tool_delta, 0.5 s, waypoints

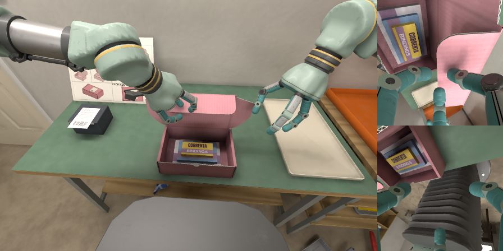R 217 309 311, -39 90 -19, 53 4 -85, 88, tips 0 -52 147, 45 26 147, -45 26 146. L -17 312 364, 41 83 39, -40 -22 89, 26, tips 0 20 145, 18 -11 146, -19 -12 147. Base. Head 4 46. Camera 534, 0 72 69, 100 0 0

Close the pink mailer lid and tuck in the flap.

R500499500500500500501t500501500i500500500m500500500 L509503516499500500504t500506502i500500500m500500500 B500500500 E496500
